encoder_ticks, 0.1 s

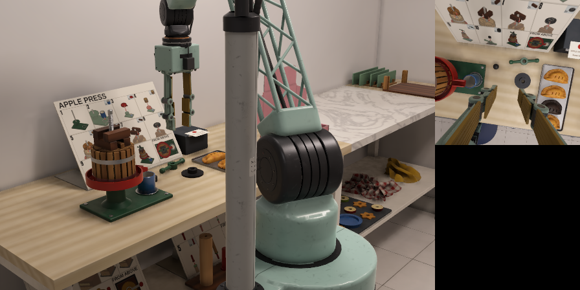R joints 20 29 105 1 47 -25, 707 -238 204, -1 2 -100, 8 -100 -2, 56. Torso joints 64. Base. Camera -640 832 683, 70 -64 -31, -68 -73 -1
2273,2380,3243,2062,2582,1764,56,64,0,0,2048

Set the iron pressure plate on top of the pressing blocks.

2295,2426,3248,2047,2519,1751,56,64,0,0,2048
